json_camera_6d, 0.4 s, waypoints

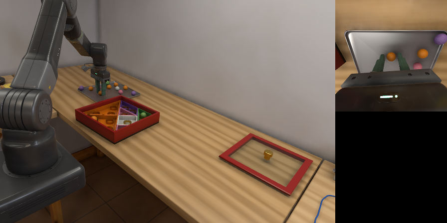R -364 -108 1316, -9 89 44, -76 -34 55, 37. Base. Camera 538, 9 -89 -44
{"arm": {"position": [-0.364, -0.108, 1.316], "rotation": [-0.639, 0.286, -0.714, -0.764, -0.345, 0.545], "gripper": 0.037}, "base": [0.000, 0.000, 0.000]}

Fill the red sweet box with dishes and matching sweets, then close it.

{"arm": {"position": [-0.363, -0.113, 1.314], "rotation": [-0.649, 0.283, -0.706, -0.755, -0.350, 0.554], "gripper": 0.023}, "base": [0.000, 0.000, 0.000]}
